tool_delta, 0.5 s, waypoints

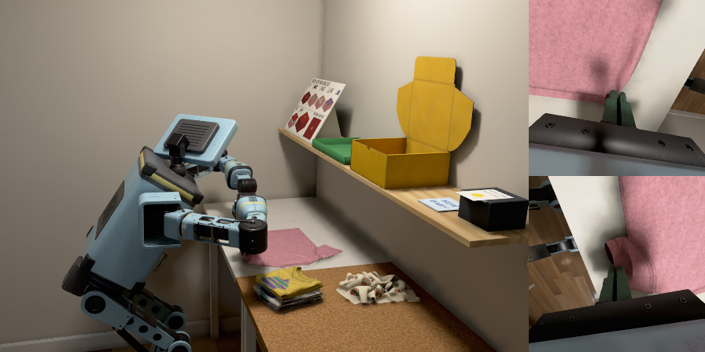R -69 802 1861, -4 100 -1, 97 4 25, 3. L -78 814 2123, -5 100 -1, -97 -5 -24, 4. Base. Camera 1636, 0 25 97, 100 -1 0

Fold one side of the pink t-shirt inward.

R499525466510500500503 L500491487491500500496 B500500500
